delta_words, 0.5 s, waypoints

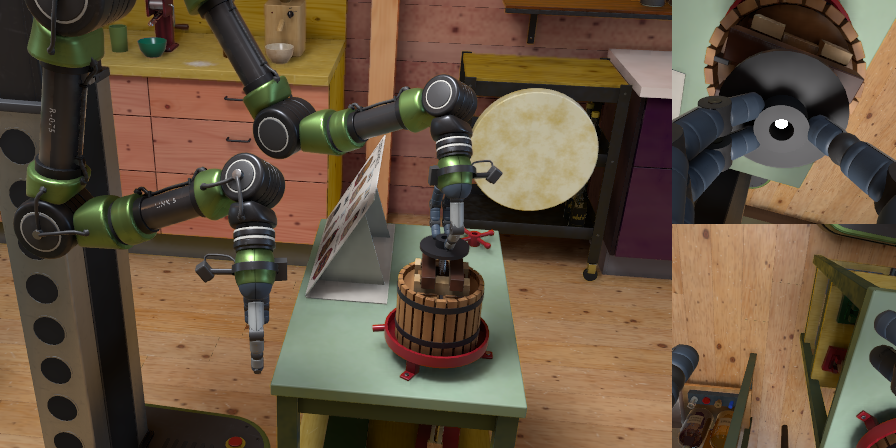R -105 669 965, 0 100 0, -10 0 100, 106, tips 0 -62 145, 12 61 146, -12 61 147. L 205 611 1196, -2 100 2, 14 2 -99, 25, tips 0 22 145, 12 -20 147, -12 -21 147. Base. Camera 856, 1 44 90, 100 -2 0

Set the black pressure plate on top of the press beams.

R right 0 open 1t500500500i500500500 L down 28 tipaway 0 close 15t500491497i500508498m500509496 B500500500
